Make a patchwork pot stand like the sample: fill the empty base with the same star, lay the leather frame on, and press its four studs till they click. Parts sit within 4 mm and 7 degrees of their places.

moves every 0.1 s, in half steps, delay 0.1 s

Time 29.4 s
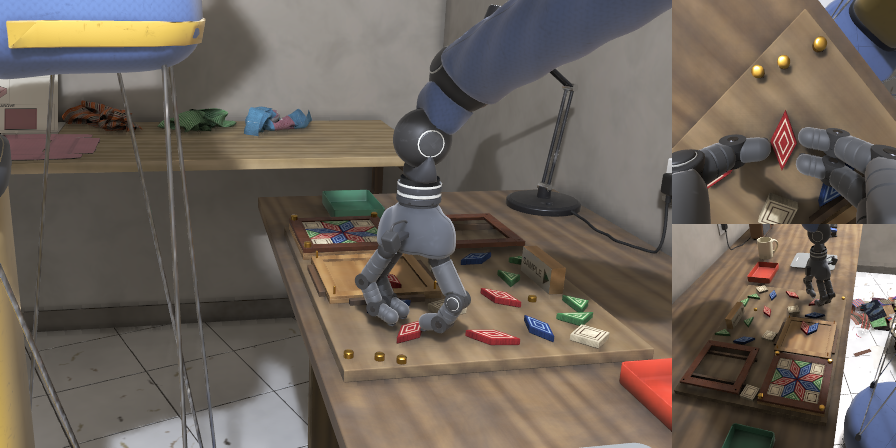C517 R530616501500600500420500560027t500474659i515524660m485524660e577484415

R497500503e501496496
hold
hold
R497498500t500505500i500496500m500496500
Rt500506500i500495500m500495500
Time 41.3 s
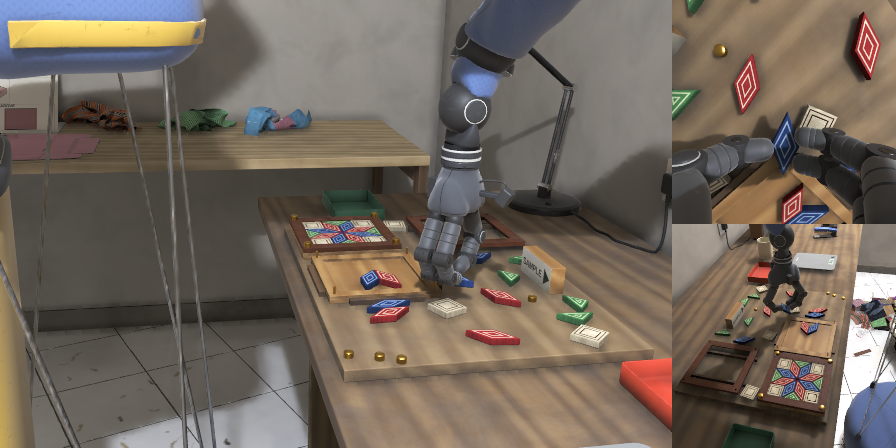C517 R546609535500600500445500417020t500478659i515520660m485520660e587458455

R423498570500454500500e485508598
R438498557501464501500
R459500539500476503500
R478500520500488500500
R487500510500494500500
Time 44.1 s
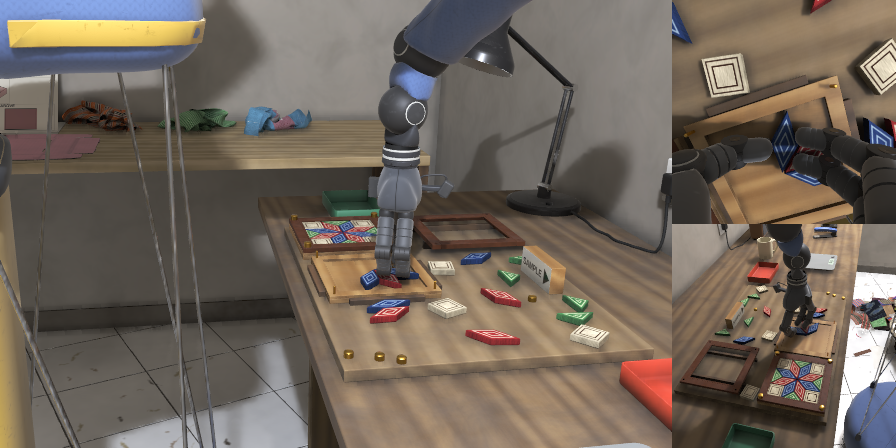C517 R529614551501600500480500402022t500476659i515521660m485521660e582463483

R506490497499504499500i500501500m500501500
R520476491499510499500
R548472480500522500500
R580480464501536501500e519476421
R603488455501546501500
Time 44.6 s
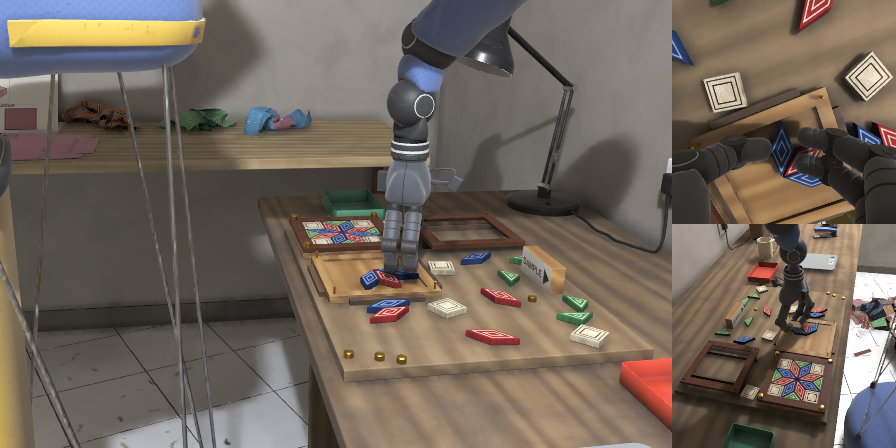C517 R534611549501600499472500404024t500476659i515523660m485523660e584460478

R611494452501548501500
R600500455500544500500
R586504461500538500500
R561504473500528500500
R534502486500518500500
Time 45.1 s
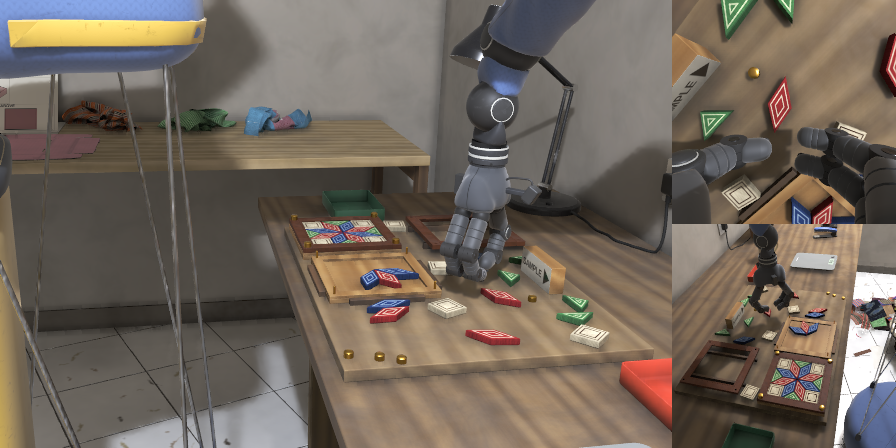C517 R562610536500600500436500424024t500476659i515523660m485523660e587458454

R517502494
R508502497500504497500
R504500499
R500498500500502500500
R500498500
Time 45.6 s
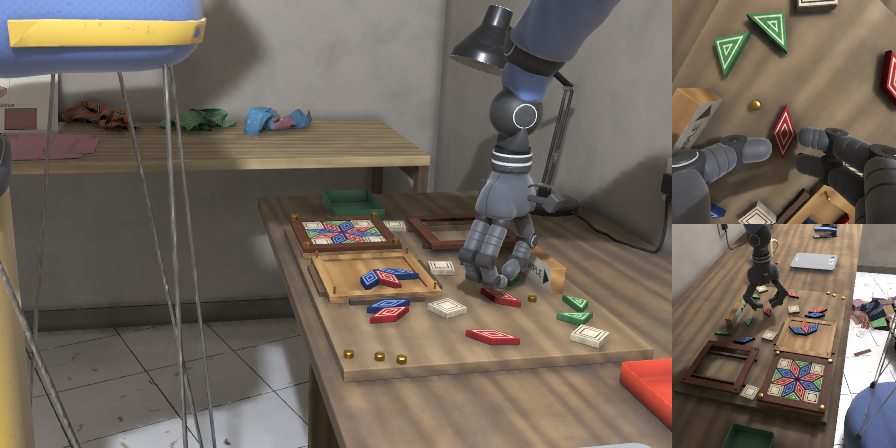C517 R568611534500600500429500430024t500476659i515523660m485523660e587459450

hold
hold
hold
R499512499t500498500i500502500m500502500e499508507
R501526499
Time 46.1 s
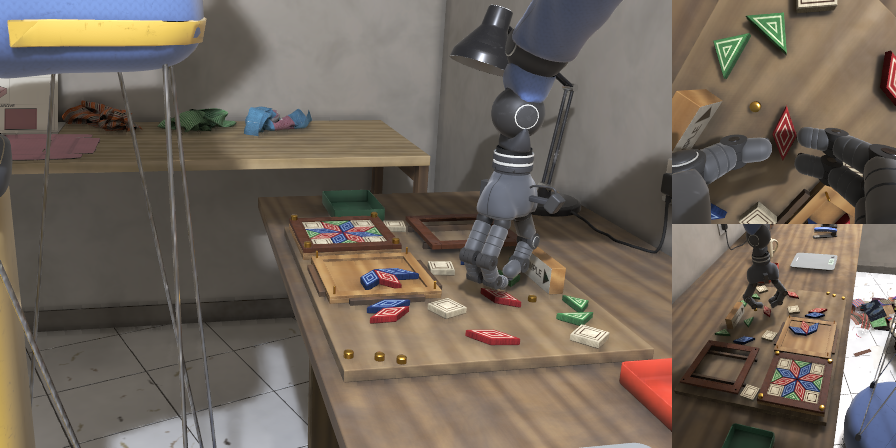C517 R568612534500600500428500430024t500476659i515523660m485523660e587459450

R500528500
R497520500
R497510500
hold
hold
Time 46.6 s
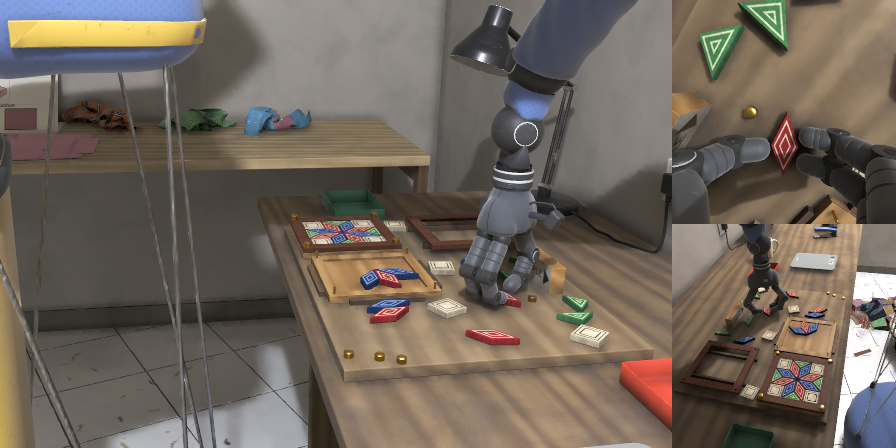C517 R569617533500600500428500430028t500474659i515525661m485524660e587462451

hold
Rt500506500i500494499m500494499
hold
Rt500505500m500495500
Rt500498500i500499500m500500501
Rt500500499m500499499
Rt500502498i500497499m500497498
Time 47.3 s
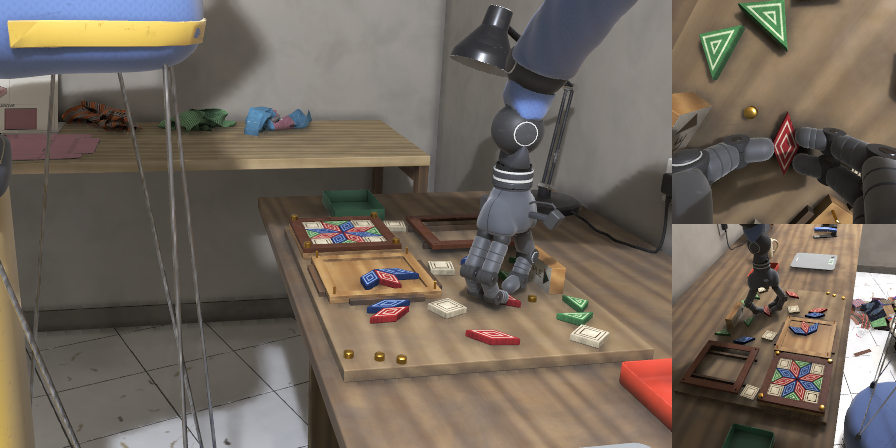C517 R569617533500600500428500430020t500478659i515521660m485520661e587462451

Rt500505498i500496498m500496498
hold
R494488503500498500500i500496498
R487472507500492500500m500496498
R468464519499470499500
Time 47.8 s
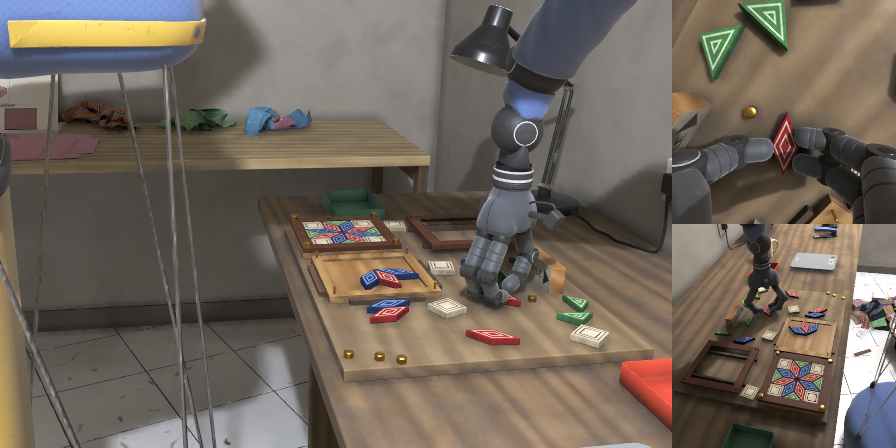C517 R569617533500600500429500430020t500478659i515520660m485520660e587462451

R435470537499442499500e500488545
R414478553500422500500e495510557
R403486559500410500500
R403488559500408500500
R404492557500410500500
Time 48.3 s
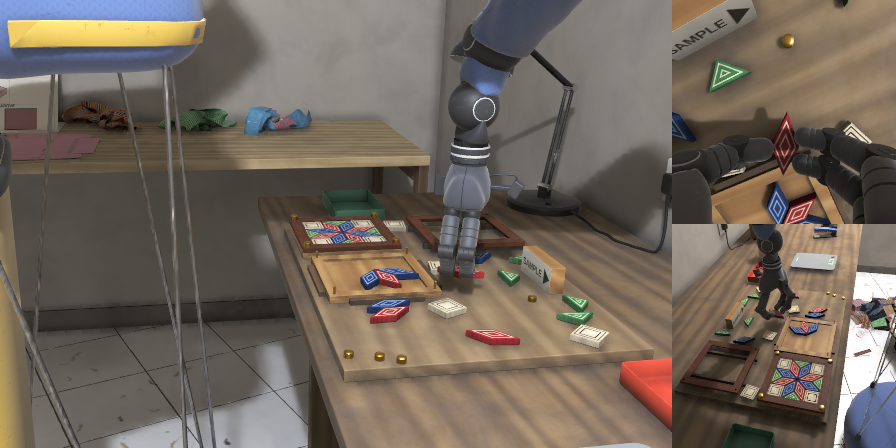C517 R551610544500600500478500402020t500478659i515520660m485520660e586460464

R410496552499418501500e481486602
R424498543499432501500
R445498533500450500500
R468500519501470501500e492514520
R482500510501484501500e499524493
